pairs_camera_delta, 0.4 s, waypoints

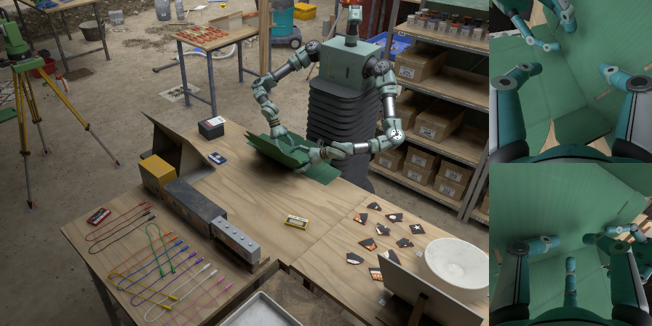R 218 -55 2098, 34 94 3, 39 -11 -92, 42, tips 0 -27 145, 26 15 147, -26 15 147. L 276 -12 2005, -71 21 68, 70 7 71, 98, tips 0 56 147, 49 -28 147, -52 -30 146. Base. Camera 2030, -4 -80 -60

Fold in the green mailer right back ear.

R: position x=+2 y=+9 z=+13 rotation rx=+0.8 ry=+0.0 rz=-0.2 grip=+23 thumb thumb_x=+0 thumb_y=-35 thumb_z=+4 index index_x=+0 index_y=+0 index_z=+0 middle middle_x=+0 middle_y=+0 middle_z=+0 | L: position x=+7 y=+12 z=+12 rotation rx=-1.3 ry=-0.8 rz=+1.1 grip=-4 thumb thumb_x=+0 thumb_y=+0 thumb_z=+0 index index_x=+0 index_y=+0 index_z=+0 middle middle_x=+5 middle_y=+3 middle_z=+0 | base forward=+0 left=+0 turn_left=+0.0
